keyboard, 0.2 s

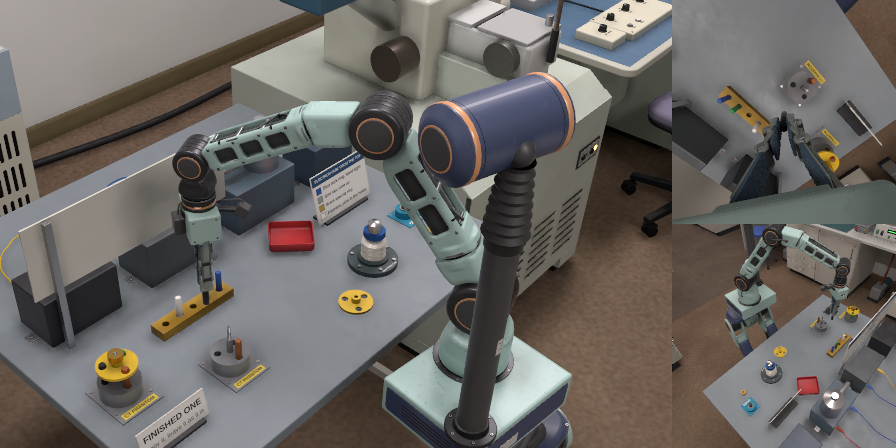R -226 1126 1333, 0 100 1, 33 1 -94, 12. Base. Camera 1317, 2 59 80, 100 -3 0

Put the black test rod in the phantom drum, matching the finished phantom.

> d16 f13 s33 x12
